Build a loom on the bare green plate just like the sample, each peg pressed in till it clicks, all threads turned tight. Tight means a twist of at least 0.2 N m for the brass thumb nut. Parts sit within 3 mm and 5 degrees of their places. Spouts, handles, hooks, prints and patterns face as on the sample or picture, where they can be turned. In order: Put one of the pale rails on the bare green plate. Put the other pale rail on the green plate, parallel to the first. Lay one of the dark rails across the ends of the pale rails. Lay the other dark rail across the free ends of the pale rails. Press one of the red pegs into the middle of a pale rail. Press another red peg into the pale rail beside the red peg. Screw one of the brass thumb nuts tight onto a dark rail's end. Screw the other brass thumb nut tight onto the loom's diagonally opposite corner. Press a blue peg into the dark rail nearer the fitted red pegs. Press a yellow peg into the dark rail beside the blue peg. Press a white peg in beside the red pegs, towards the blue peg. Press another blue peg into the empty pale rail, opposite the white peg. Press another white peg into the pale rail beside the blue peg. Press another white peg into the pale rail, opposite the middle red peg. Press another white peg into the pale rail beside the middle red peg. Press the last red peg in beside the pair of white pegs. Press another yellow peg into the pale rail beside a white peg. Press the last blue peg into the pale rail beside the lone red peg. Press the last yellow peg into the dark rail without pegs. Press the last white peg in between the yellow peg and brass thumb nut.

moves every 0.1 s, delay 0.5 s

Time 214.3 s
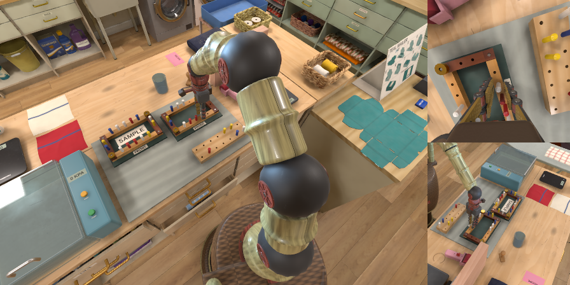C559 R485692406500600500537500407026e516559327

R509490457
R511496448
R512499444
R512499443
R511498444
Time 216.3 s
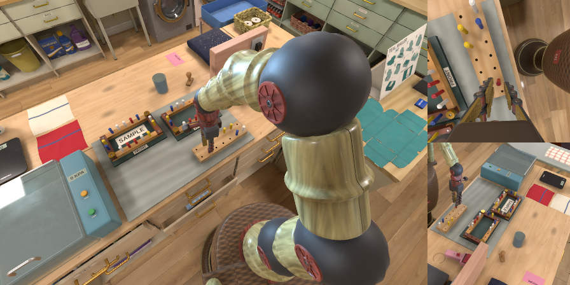C559 R494685358501600500537500407026e526539293

R501509499
R501503499
hold
hold
hold
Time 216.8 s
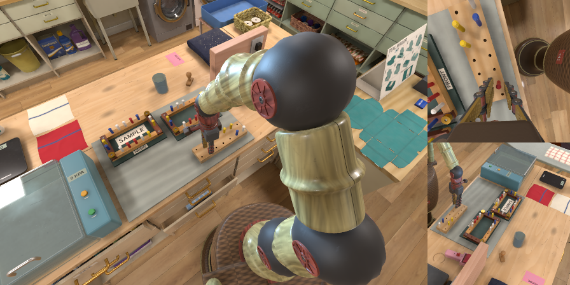C559 R495691357500600500537500407025e525542297

R501492499
R501484499
R501469500
R501460501
R498460509
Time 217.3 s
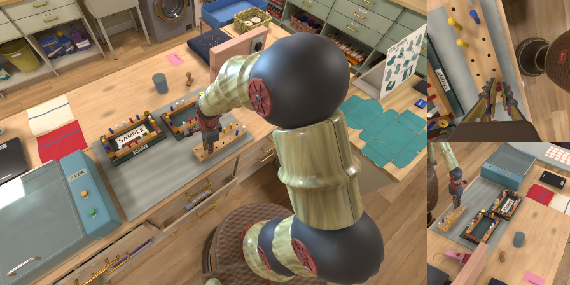C559 R495692357500600500537500407011e524542297

R493468520
R487482536
R483493548
R482499554
R481499554
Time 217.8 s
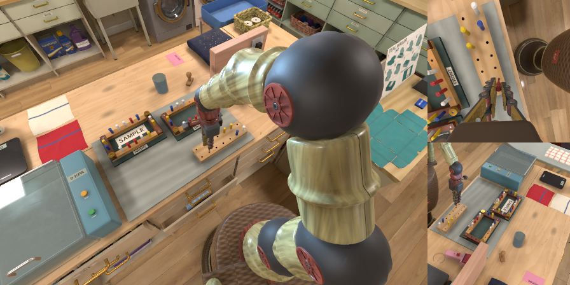C559 R494678359500600501537501407011e528537290

R481497553
R482497553
R482498554
R481499554
R481498554
